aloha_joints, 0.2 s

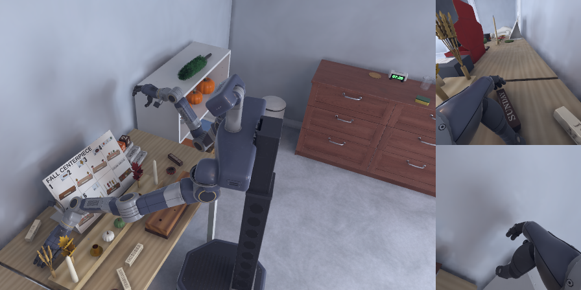R joints 39 44 -19 106 13 -71 2, 595 -389 319, 58 -21 -79, 77 -16 61, 70, tips 15 4 125, 24 89 125, 6 90 125, -10 40 66, -21 39 60. L joints 18 72 -110 24 -140 63 -37, 721 413 20, 51 20 -83, 13 -98 -15, 96, tips 15 23 117, 21 -116 118, 4 -117 119, -13 -117 115, -28 -114 95. Torso joints 545. Base. Camera -110 1147 1355, 13 -77 -63, -97 -22 6
[0.306, 1.255, -1.929, 0.418, -2.449, 1.097, -0.645, 1.00, 0.015, 0.023, 0.117, 0.021, -0.116, 0.118, 0.004, -0.117, 0.119, -0.013, -0.117, 0.115, -0.028, -0.114, 0.095, 0.682, 0.763, -0.337, 1.853, 0.219, -1.245, 0.043, 0.73, 0.015, 0.004, 0.125, 0.024, 0.089, 0.125, 0.006, 0.090, 0.125, -0.010, 0.040, 0.066, -0.021, 0.039, 0.060, 0.545, 0.000, 0.000, 0.000]

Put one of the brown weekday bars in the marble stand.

[0.307, 1.255, -1.928, 0.418, -2.449, 1.097, -0.645, 1.00, 0.015, 0.011, 0.124, 0.021, -0.105, 0.124, 0.004, -0.105, 0.126, -0.013, -0.105, 0.121, -0.028, -0.104, 0.102, 0.682, 0.763, -0.337, 1.853, 0.219, -1.245, 0.043, 0.73, 0.015, 0.004, 0.125, 0.024, 0.090, 0.125, 0.006, 0.090, 0.125, -0.010, 0.040, 0.066, -0.021, 0.039, 0.059, 0.545, 0.000, 0.000, 0.000]
